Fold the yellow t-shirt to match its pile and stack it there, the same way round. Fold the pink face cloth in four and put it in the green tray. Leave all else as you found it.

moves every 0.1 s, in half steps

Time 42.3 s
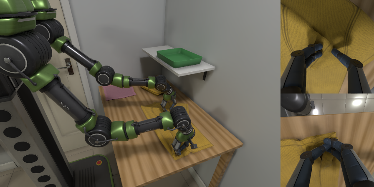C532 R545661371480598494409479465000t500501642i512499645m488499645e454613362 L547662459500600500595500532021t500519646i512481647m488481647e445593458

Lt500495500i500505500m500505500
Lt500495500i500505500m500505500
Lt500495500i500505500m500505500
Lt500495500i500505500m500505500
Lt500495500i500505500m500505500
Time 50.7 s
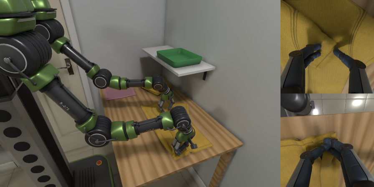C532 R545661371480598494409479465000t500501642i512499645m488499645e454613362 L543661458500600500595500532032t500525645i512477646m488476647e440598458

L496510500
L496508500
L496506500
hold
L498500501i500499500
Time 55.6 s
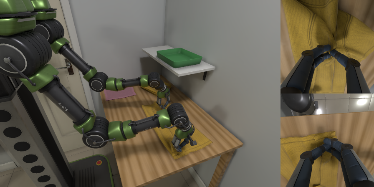C532 R546657372486599496408486464000t500501642i512499645m488499645e452614361 L537655456500600500595500532000t500518646i512507642m488508642e434603458

hold
hold
hold
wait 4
R496496500 L493494499
R496492500501500497500 L488488499
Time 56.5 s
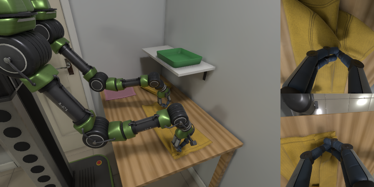C532 R546657372486599496408486464000t500501642i512499645m488499645e452614361 L537655456500600500595500532000t500526648i512518634m488518635e433603458

R493488499502500495500 L481480497
R491484500 L477476497
R488482499502500495500 L472474495
R488480499502500495500 L472472495
R488482499502500495500 L472472495
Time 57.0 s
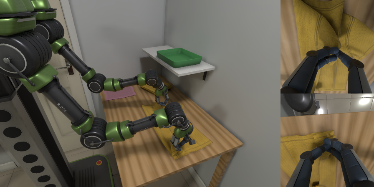C532 R544654371490599497407489464000t500501642i512499645m488499645e449615361 L532650455500600500595500532000t500526648i512518634m488518635e430606458

R488482499502500495500 L473472494
R491484500500500496500 L478474494
R491486500500500496500 L481480497
hold
L494494501
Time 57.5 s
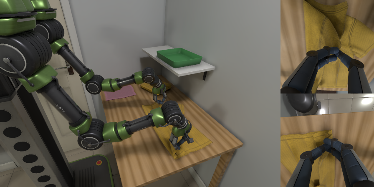C532 R543651371493600498407493464000t500501642i512499645m488499645e447616361 L528646454500600501595500532000t500526648i512518634m488518635e427608457

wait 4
R498498501
L496496500
R496496500 L491490500
R493494499501500497500 L484482498
R490490498 L477474497
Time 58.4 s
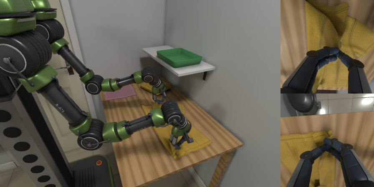C532 R543651371493600498407493464000t500501642i512499645m488499645e446616361 L527645454500600500595500532000t500526648i512519634m488518635e427608457

R488490499502500495500 L469466494
R486488497 L459462492
R485488496502500495500 L452458490
R482486495502500495500 L449458488
R482488493502500495500 L446462487
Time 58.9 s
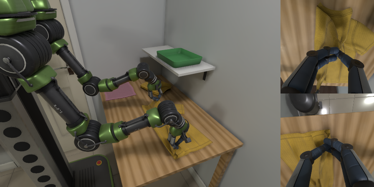C532 R541649370497600499407497464000t500501642i512499645m488499645e443617360 L520637452500600500595500532000t500526648i512519634m488518635e422611457

R480490494502500495500 L446466487
R480492494500500496500 L444472487
R478492494500500496500 L444476487
R478494494 L441480484
R477494493 L438482483
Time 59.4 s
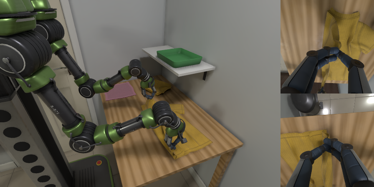C532 R537647369500600500407500464000t500501642i512499645m488499645e438619359 L509632449500600500595499532000t500526648i512519634m488518635e415614456

R476494491 L436484484
R474496492 L434486485
R474496492 L436490484
R473498492 L436494482
R473498492 L438500483
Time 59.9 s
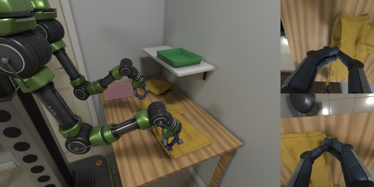C532 R532647367500600500407500464000t500501642i512499645m488499645e434620359 L496629446500600501595499532000t500526648i512519634m488519635e406617456

R471502493 L438508483
R473504492 L440514483
R470508491 L440522483
R470510491 L440528483
R470512491 L441530484
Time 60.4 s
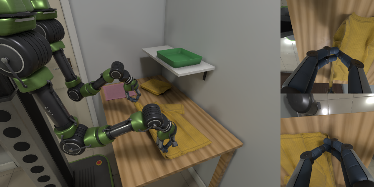C532 R526648365500600500407500464000t500501642i512499645m488499645e428621358 L484632442500600500595500532000t500526648i512519634m488519635e396620457

R470514491 L443532484
R473514492 L445534485
R474514492 L447536484498500501500
R475514493 L448538486
R475516493 L451540487
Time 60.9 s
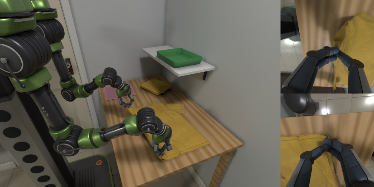C532 R521651363500600500407500464000t500501642i512499645m488499645e422622358 L473640438500600500595500532000t500526648i512519634m488519635e384622460

R475518493 L453542488
R476518491 L452544486
R476518491 L454544485
R476520491 L452546486
R477522493 L455546487
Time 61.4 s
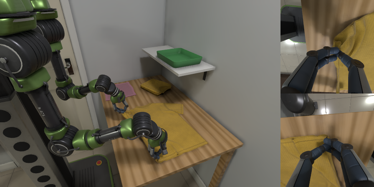C532 R517655361500600500407500464000t500501642i512499645m488499645e417622358 L464649435500600500595500532000t500526648i512519633m488519635e374622464

R475524493 L455548487
R475526493 L455548487
R473524492 L454546485
R470522491 L452538484
R467514488 L449528483
